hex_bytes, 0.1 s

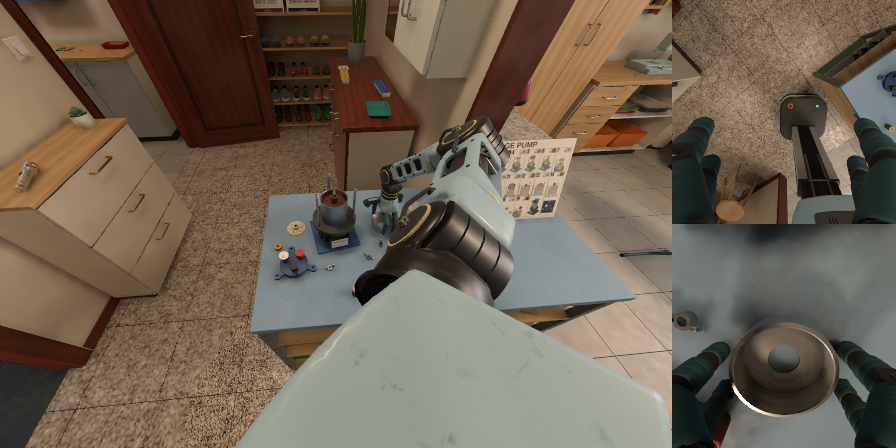R 183 667 578, 0 100 0, -25 0 97, 88, tips 19 -53 131, 19 52 131, -19 52 131, -19 -52 131. L -425 137 -17, 0 100 0, 55 0 84, 112, tips 19 66 131, 19 -66 131, -19 -66 131, -19 66 131. Base. Head -57 50. Camera 697, 0 77 64, 100 0 0

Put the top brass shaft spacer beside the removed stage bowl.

8008008008008008002B480080F8028007EC8028007EC801800812801800800800800800800000800800800800800800800800800800800800800800800800800
